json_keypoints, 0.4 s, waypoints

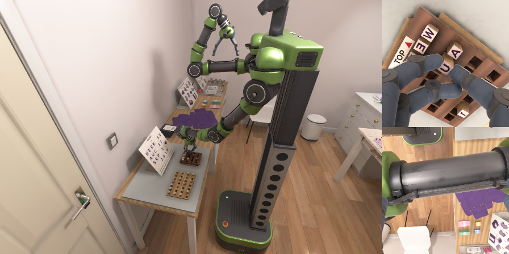R 266 -214 1587, 0 0 -100, 100 0 0, 126, tips 0 -75 146, 12 74 147, -12 74 147. L 489 -68 865, 4 0 -100, -88 -48 -3, 0, tips 0 12 145, 12 -11 145, -12 10 129. Base. Camera 211 986 1831, 20 -81 -56, -98 -22 -3
{"right": {"points": [266.4, -214.1, 1707.1, 193.1, -214.1, 1587.3, 339.2, -214.1, 1587.0], "thumb": [0.0, -74.8, 145.6], "index": [11.5, 73.6, 146.7], "middle": [-11.5, 73.6, 146.7]}, "left": {"points": [484.0, -67.8, 984.5, 479.8, -72.9, 864.2, 497.4, -63.4, 864.9], "thumb": [0.0, 12.1, 144.7], "index": [11.5, -11.2, 145.4], "middle": [-11.5, 10.3, 128.7]}, "base": [0.0, 0.0, 0.000]}

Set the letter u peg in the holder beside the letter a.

{"right": {"points": [266.1, -213.9, 1707.2, 192.9, -213.9, 1587.3, 339.0, -213.9, 1587.1]}, "left": {"points": [484.1, -68.1, 973.7, 479.9, -73.2, 853.4, 497.5, -63.7, 854.1], "thumb": [0.0, 4.3, 141.2], "index": [11.5, -5.2, 143.1], "middle": [-11.5, 12.1, 128.3]}}
